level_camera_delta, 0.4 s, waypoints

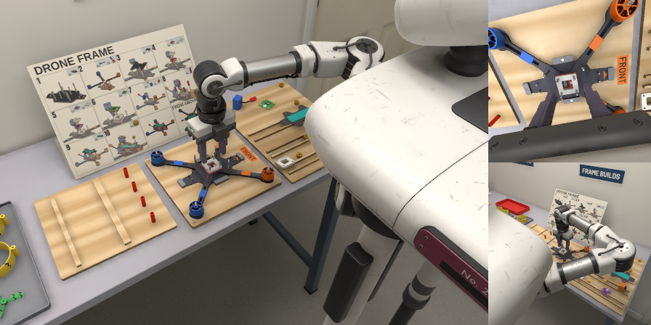R -63 726 771, -1 100 0, 80 0 60, 48. Base. Camera 800, 2 70 71, 100 -2 0

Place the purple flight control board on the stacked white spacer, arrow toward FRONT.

R556484524494436498503
